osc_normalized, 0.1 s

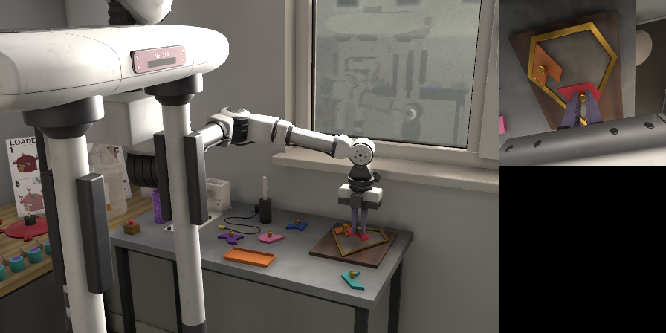R 679 -354 59, -1 0 -100, -3 -100 0, 11. Base. Camera -652 -672 651, 86 42 -29, 44 -90 -2

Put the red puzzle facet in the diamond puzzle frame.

[-0.005, 0.000, -0.012, 0.000, 0.000, 0.000, 1.00, 0.000, 0.000, 0.000]
